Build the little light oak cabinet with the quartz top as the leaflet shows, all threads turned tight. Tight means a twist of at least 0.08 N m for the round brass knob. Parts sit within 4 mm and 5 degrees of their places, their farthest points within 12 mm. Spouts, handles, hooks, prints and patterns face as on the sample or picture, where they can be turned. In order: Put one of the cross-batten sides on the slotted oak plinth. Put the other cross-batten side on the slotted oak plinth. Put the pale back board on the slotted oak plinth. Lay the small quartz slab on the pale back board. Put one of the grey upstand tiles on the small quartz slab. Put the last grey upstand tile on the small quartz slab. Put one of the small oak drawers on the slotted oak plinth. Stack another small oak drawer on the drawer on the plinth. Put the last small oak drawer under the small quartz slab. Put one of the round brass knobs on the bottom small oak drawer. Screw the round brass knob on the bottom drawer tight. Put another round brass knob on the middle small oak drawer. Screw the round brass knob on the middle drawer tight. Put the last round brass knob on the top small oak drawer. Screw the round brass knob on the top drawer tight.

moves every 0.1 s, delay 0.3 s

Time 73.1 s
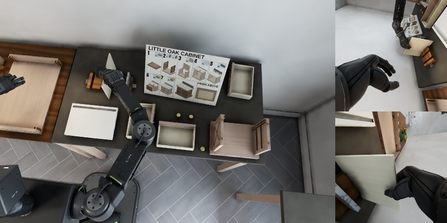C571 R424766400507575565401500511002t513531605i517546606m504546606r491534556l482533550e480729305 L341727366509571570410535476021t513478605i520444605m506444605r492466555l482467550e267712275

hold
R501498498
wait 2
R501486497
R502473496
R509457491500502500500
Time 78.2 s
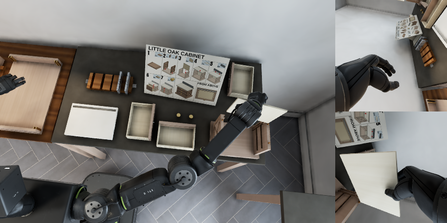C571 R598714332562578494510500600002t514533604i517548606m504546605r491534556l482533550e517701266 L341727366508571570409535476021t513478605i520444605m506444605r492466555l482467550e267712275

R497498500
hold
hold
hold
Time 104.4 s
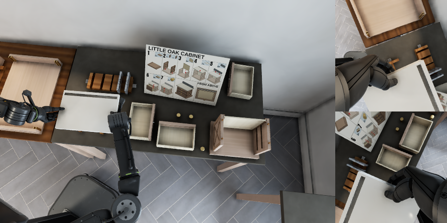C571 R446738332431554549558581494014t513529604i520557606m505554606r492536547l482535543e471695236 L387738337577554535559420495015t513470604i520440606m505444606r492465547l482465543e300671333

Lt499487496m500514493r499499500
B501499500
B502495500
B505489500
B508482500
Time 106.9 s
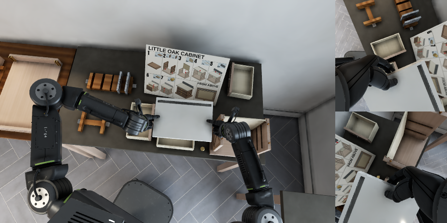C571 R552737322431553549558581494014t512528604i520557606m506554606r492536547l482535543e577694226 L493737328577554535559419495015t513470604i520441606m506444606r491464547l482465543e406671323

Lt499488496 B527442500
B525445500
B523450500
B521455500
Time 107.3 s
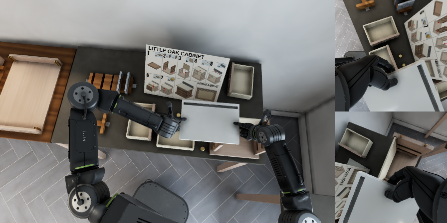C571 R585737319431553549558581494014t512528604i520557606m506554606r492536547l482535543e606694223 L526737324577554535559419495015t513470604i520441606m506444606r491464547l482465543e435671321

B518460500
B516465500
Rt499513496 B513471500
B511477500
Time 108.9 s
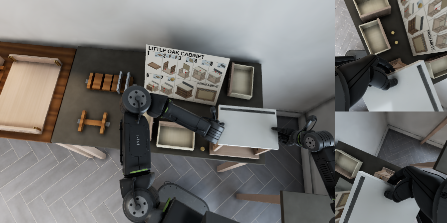C571 R624739313431554548557581492015t513528604i520557606m506553606r492536547l482535543e646695217 L564739319577554533559419496015t513470604i520441606m505445605r491464547l482465543e477672317

hold
hold
R499497497 L498498497
hold
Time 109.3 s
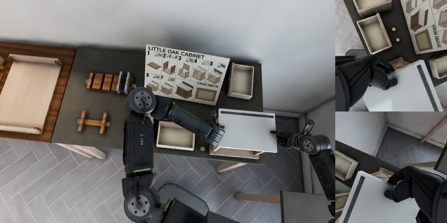C571 R625746312430554547557582491015t513528604i520557606m506553606r492536547l482535543e646698216 L565746318577555533559419497015t513470604i520441606m505445605r491464547l482465543e480676318

L499498498
R501497498 L500498498
R502497498t500514495m498485491 L501498498
L501498497
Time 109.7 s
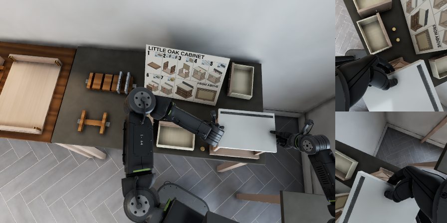C571 R624747312430554547557582491015t513528604i520557606m506553606r492536547l482535543e646698216 L565746317577555532559419497015t513470604i520441606m505445605r491464547l482465543e480676318

R500497497 L500498497
hold
hold
hold
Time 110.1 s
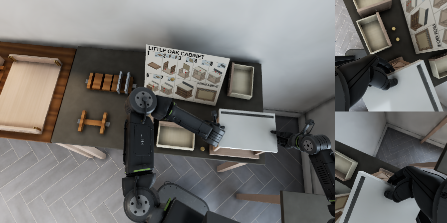C571 R625747312430554547557582491014t513528604i520557606m505553605r492536547l482535543e646698216 L566746317577555532559419497015t513470604i519441606m505445605r491464547l482465543e481676318

R498499498502500499500 L498500498502499500500
R498502499504500499500 L498502498504499500500
R498505499 L498505498
R498506498 L498506498
R498504498 L498504498501500501500
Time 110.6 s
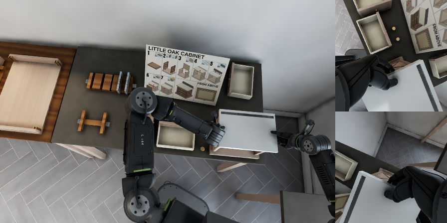C571 R625747311430554547557582491014t513528604i519557606m505553605r492536547l482535543e646698216 L566747317577555532559419497015t513470604i519441606m505445605r491464547l482465543e481676318

hold
Rt499514495m500487493 L498499498m500514493
hold
hold
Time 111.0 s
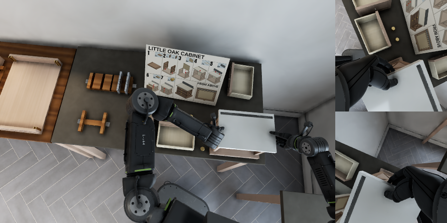C571 R625749312430552549557582494014t513528604i519557606m505553605r492536547l482535543e646700215 L566749317577553535558419495015t513470604i519441606m505445605r491464547l482465543e482678318

R498500499t499507498i500492498m499493497 L499500499t499493498i500507498m499507497
Rt499500500i500501500m499500500 Lt499500500i499500500m499500500
Rt500499500m500501500 L499500499t500501500i500499500m499499500
R498500498500500499500t500499500i499502500m500502500 Lt500502500i500498500m500498500
Rt500498500i500501500m500502500 Lt500502500i500498500m500498500
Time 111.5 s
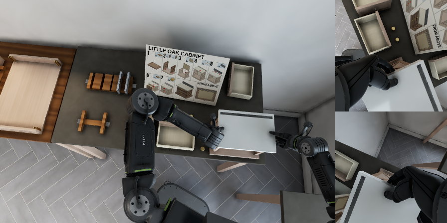C571 R625750312430552549557582494015t513527604i520557606m505553605r492536547l482535543e646700215 L566749317577553535558419494015t514471604i520441606m506445605r491464547l482465543e482678318

Rt500497500i500502500m500504500 Lt500503500i500498500m500498500
Rt500494500i500503500m500507501r500500501l500500502 Lt500503500i499498499m500498499
Ri500501499m500508501r500498505l500499503
Ri500499499m500506500l501498505
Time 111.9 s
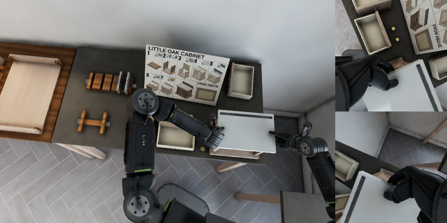C571 R625750312431552549558582494019t513525604i519559606m505554604r492536547l482535543e646700215 L566750317577554535559419494022t514473604i520437606m505441606r491464547l482465543e483678318

Ri500496499m500502500r500499503l500499503 Lt500501500
R500500499m500499500r500500502l500500503 L498500499
R502502499500500499500i500495499m500497500r500500502l500500502 L495502499m500502499
R502505499i500495499 L494504500
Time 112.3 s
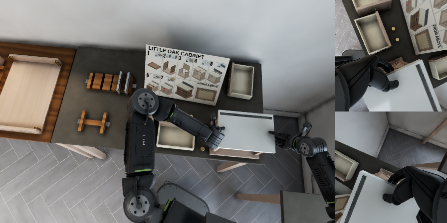C571 R625750311431553549558581494030t513520604i520563606m505562605r492534552l482533546e646700215 L566750317577554535559419494026t514475604i519435605m505438605r491464547l482465543e483678318

R501507498i501495499r500500502 L494506500i501502501m500502499
R500509499r500500502l501500501 L495507500t500503500i501504500m500501500r500500501l500500501
R500510499i500501500 L497508499t499504500i501505500m500501501l500501503
R500508499t499500500 L498508499t499504500i500503500r501503503
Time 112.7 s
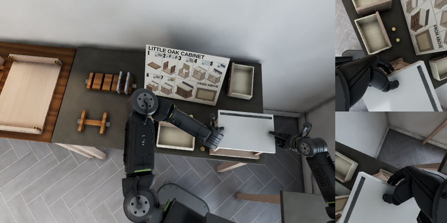C571 R626751311431553549558581494027t513519604i520559605m505560605r492534554l482533549e646701215 L565751317577554535559419494026t514476604i519435605m505440604r491464547l482465543e482679318

L499509500l500500502
Rt498505500 L500508500r500502502l500500501
Rt498507500 Lt497496500r500500501l500500501
Rt497508499 Lt497493500
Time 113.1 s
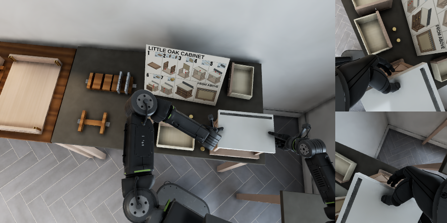C571 R626754311431553549558581494032t514514605i520558605m505560605r492534555l482533550e646702215 L564753317577553535559419494030t515483604i520439605m505441605r492466549l481466545e482680318

Rt497510499 Lt496491500r500499501
Lt496489499
Rt496511499 Lt495487499
R499500500t496512498 L500499501t495486498r500500501
R500494500499500499500t496513498 L500493501t495484498
R504489500t496513498 L495488501t495484497
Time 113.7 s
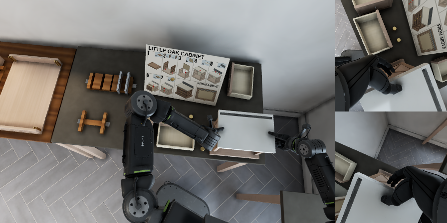C571 R626754311431553549558581495032t514514605i520559605m505560605r492534555l482533550e646702215 L563754317577553535558419494035t515488605i520439606m505441605r492466551l481466547e481681318

R511484499t497513498 L488485500t497485497
R516477497e504487498 L482478500t499488497
R517466496t500505499e505483498 L480467500
R514461496t502495501e504483499 L483461500t502505501r500500501l501501502
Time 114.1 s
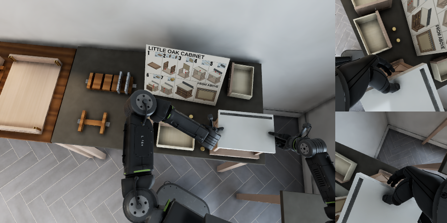C571 R626752311431553549558581494027t511519604i520559605m505560605r492534555l482533550e646701215 L563752318577553535559419495028t511481605i520439606m505441605r492466552l481466547e481680318

R511463497t502491501e503485500 L486463499t502510502i500501500r500500502
R507473498t502492501e502488500 L491473500t502510502l501501502
R505485499e501492501 L495486500r500500502
Re500497501 Lt501503501l500500501
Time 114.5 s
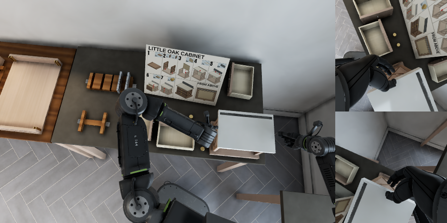C571 R632743311431554549559581494019t510528603i520559605m505560605r492534555l482533550e648696214 L557743318577554535559419494018t510470602i520439606m505441605r492466552l482466547e473674317

Ll500500501
hold
hold
B501501502
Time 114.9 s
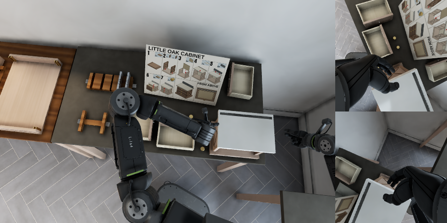C571 R634736310431554549559581494027t512520604i520559605m505560605r492534555l482533550e648693214 L555736318577554535559419494027t512480604i520440606m505441605r492466555l482467549e469671316

B503504510
B505510521
L498500501 B507516534
B509521544
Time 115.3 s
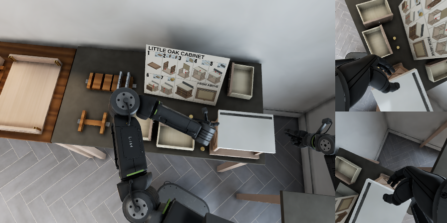C571 R634736311431554549559581494027t512520604i520559605m505560605r492534555l482533550e648693214 L555736318577554535559419495028t513481605i520440606m505441605r492466555l482467550e469671316

B512526554
B513531563
B514534570
B515537576
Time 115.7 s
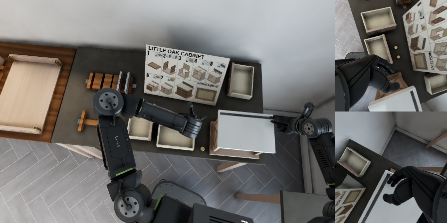C571 R618736328426553541559581500027t512520604i520559605m505560605r492534555l482533550e643693230 L538736327572554543559420501028t513481605i520440606m505441605r492466555l482467550e455671316

B516539580
B517540583
B516540584
B516540583
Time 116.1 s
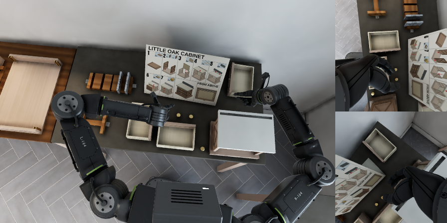C571 R580736357419553526558581512027t512520604i520559605m505560605r492534555l482533550e626693264 L502736340562554557558420513028t513481605i520440606m505441605r492466555l482467550e425671312

B516539580
B516537575
B514534569
B512530562
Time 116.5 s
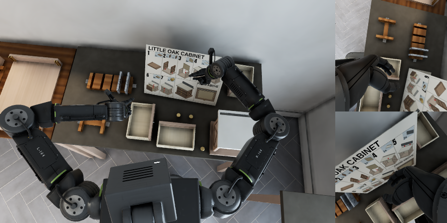C571 R529736380416554506553581525027t512520604i520559605m505560605r492534555l482533550e596693300 L458736345547554570553419526028t513481605i520440606m505441605r492466555l482467550e389671300

B511526554
B510521544
B507516533
B504510521
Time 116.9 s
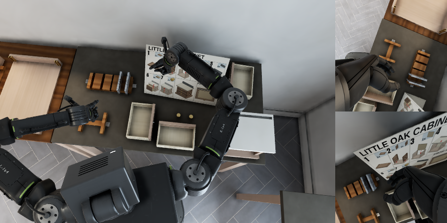C571 R485736389416554490548581535027t512520604i520559605m505560605r492534555l482533550e565693325 L421736341533554578547419536028t513481605i520440606m505441605r492466555l482467550e362671283

B502504510
hold
hold
hold
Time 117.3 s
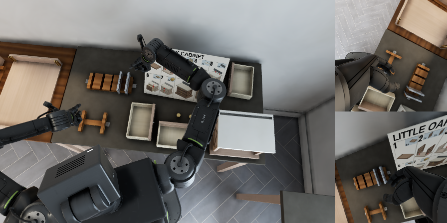C571 R465736390418554482545581539027t512520604i520559605m505560605r492534555l482533550e547693334 L405736337526554580544419540028t513481605i520440606m505441605r492466555l482467550e350671272

hold
hold
hold
hold
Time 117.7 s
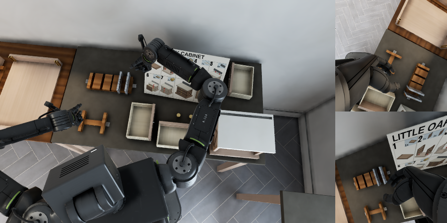C571 R466736390417554482544581539027t512520604i520559605m505560605r492534555l482533550e546693335 L407736337526554580544420540028t513481605i520440606m505441605r492466555l482467550e350671272

hold
R500502499502496499500t500501500m500499500 L501499499500497497500
R498504500505492498500t501504499i500499500m500498499 L499500500500494493500
R496508500508487496500t502516496i499493499m500493498r500500498l500500499 L498500500499490489500
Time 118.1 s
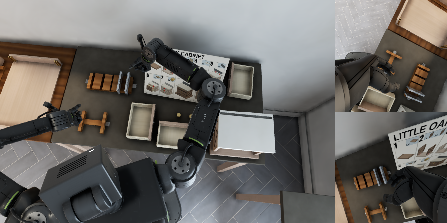C571 R465736390418554482544581539027t512520604i520559605m505560605r492534555l482533550e546693335 L406736337526554580544419540028t513481605i520440606m505441605r492466555l482467550e350671272

R494510501510484496500t501502500i500500501m500499500r499500500l500500501 L497500501499487486500
R494511501511482495500t501512497i499494499m500494499r500500499l500500499 L498500501499485484500
R494512501512481495500t499491503i501503501m500503502r500500501l500500501 L498500501499484483500
R495512501512481494500t499492502m500503501 L499500502500485483500
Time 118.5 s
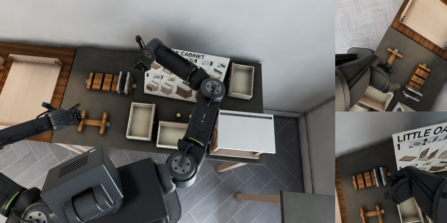C571 R465738390421557478542577548015t513528602i519555604m505555604r492534555l482533549e545694335 L406736337524552582534416543028t513481605i520440606m505441605r492466555l482467550e349672271

R494512500513481494500 L499500502499485483500
R493512500513481495500 L499499502499485483500
R494512500512481495500 L499499502499484483500
R494512501512481495500 L500499502500484483500
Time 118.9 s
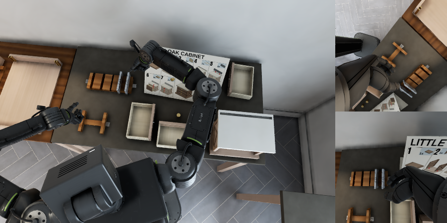C571 R463742391430564470535568564019t513525604i520556605m505556605r492534555l482533550e542695336 L405736338519549585511413548028t513481605i520440606m505441605r492466555l482467550e347674268

R494512501512481494500 L500499502500484483500
R494512500512481494500 L500499502499484483500
R494512500512481494500e490501503 L500498503499485483500
R494512500512481495500 L500498503499485483500
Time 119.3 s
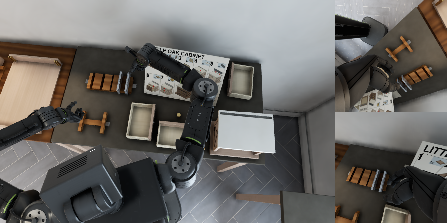C571 R461747392443574465520554582025t512520605i520558606m505558605r492534555l482533550e540696337 L405736340512547588481414548028t513481605i520440606m505441605r492466555l482467550e345677265

R494512500513481495500 L500498502499485483500
R494512500513481495500 L500498502500484483500
R494512500512480495500 L499498502500484483500
R494512500512481495500 L499497502500484483500
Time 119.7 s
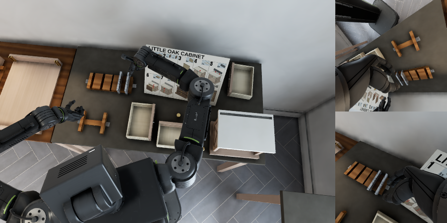C571 R459752392457583465503541591025t512520605i520558606m505558605r492534555l482533550e537697338 L404736341505546589455422543028t513481605i520440606m505441605r492466555l482467550e344680262

R494512500512481495500 L498496502499485482500
R494513499512481494500 L498495502499485482500
R494513499512481494500 L497495502499484483500
R494513498512481494500 L496494502499484483500e498501493
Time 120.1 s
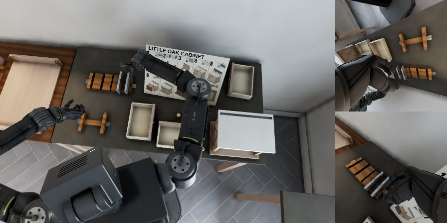C571 R457757393470590469483527595025t512520605i520558606m505558605r492534555l482533550e535699338 L403735342497546588433433533028t513481605i520440606m505441605r492466555l482467550e343683259

R495512499512481495500 L495493501499484483500e497503490
R495512499513480495500 L494492501500485483500e497503489
R495512499513480495500 L494491500500485483500e498504490
R495513499512481495500 L492490500499484483500
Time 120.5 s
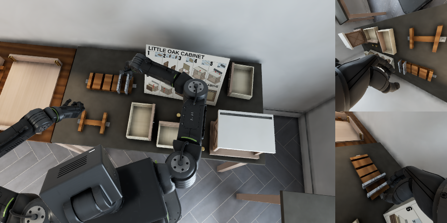C571 R456761393483596477463516592025t512520605i520558606m505558605r492534555l482533550e532701338 L402733343490549586416450519028t513481605i520440606m505441605r492466555l482467550e342684256

R495513499512481495500 L491488499499484483500
R495513499512481495500e492503501 L489486499499484483500
R495513498512481495500 L487485498500485483500
R495512499512481495500 L485483497500485483500
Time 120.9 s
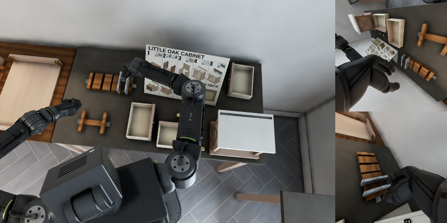C571 R454766393494599488443506582025t512520605i520558606m505558605r492534555l482533550e531702338 L399730344485553584405469503028t513481605i520440606m505441605r492466555l482467550e341685251

R495513498512481494500 L484482496499485483500
R495513498512480494500 L482479496499484483500
R495513498512480494500 L480477496499484483500
R496513499512481495500 L477474495499484483500
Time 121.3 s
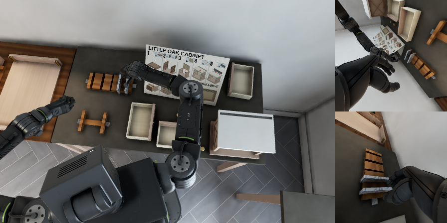C571 R452770394500600500428500569025t512520605i520558606m505558605r492534555l482533550e529703338 L395726343481556580402486487028t513481605i520440606m505441605r492466555l482467550e340686245

R496514499512481495500 L475471494499484483500
R496513498512481495500 L472468492499484483500
R496513498512481495500 L470465491500484484500
R497513498512481495500 L467463490500484484500
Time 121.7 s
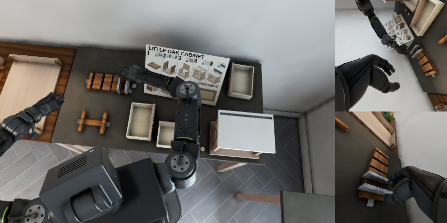C571 R451775394506599515414497550025t512520605i520558606m505558605r492534555l482533550e527705338 L388719342479562576405506469028t513481605i520440606m505441605r492466555l482467550e339685238

R496513499512481495500e490502500 L466462489499485484500
R497511499511484496500e490501501 L469464490499487486500
R498509499508487497500 L474470491500490489500
R499505499505492498500 L484481494500494493500
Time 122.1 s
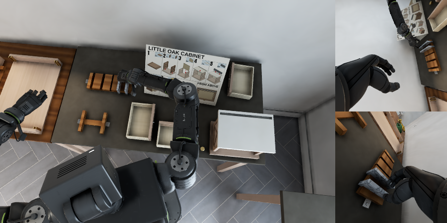C571 R449780395506594532403497526025t512520605i520558606m505558605r492534555l482533550e525707337 L375706339478568570418525449028t513481605i520440606m505441605r492466555l482467550e339683229

hold
hold
hold
hold
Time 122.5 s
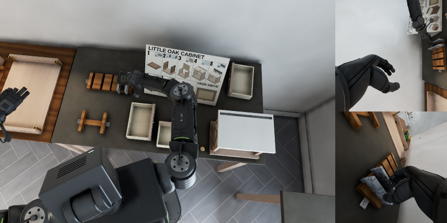C571 R448783395504591542401500511025t512520605i520558606m505558605r492534555l482533550e522707338 L367697336479571567428535440028t513481605i520440606m505441605r492466555l482467550e339681223

R502499498 L502499499
hold
L503498500
hold
hold
